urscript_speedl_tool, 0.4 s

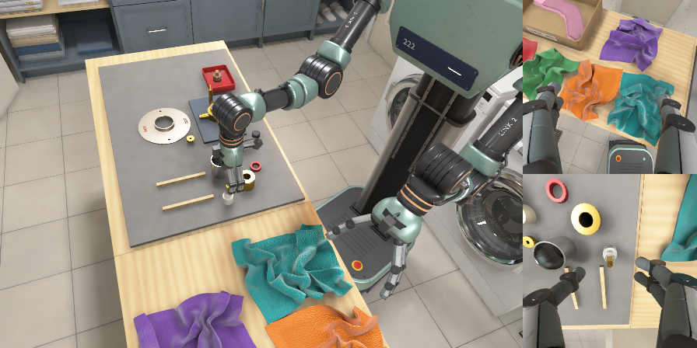R -29 810 633, -2 100 0, 37 0 -93, 68, tips 0 -43 145, 12 43 147, -12 42 147. L 241 664 325, -45 82 -36, -62 0 79, 126, tips 0 75 145, 12 -74 147, -12 -74 147. Base. Camera 933, 6 78 62, 100 -7 0

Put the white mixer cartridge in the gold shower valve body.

speedl(in_tool([-0.005, -0.001, 0.037, -0.01, 0.02, 0.00]), a=5) # right
rq_move(143) # right
set_thumb([0.000, 0.019, 0.000]) # right
set_index([0.000, -0.019, 0.000]) # right
set_middle([0.000, -0.020, -0.001]) # right
speedl(in_tool([0.000, 0.000, 0.000, 0.00, 0.00, 0.00]), a=5) # left
rq_move(0) # left
set_thumb([0.000, 0.000, 0.000]) # left
set_index([0.000, 0.000, 0.000]) # left
set_middle([0.000, 0.000, 0.000]) # left
set_base([0.000, 0.000, 0.000])
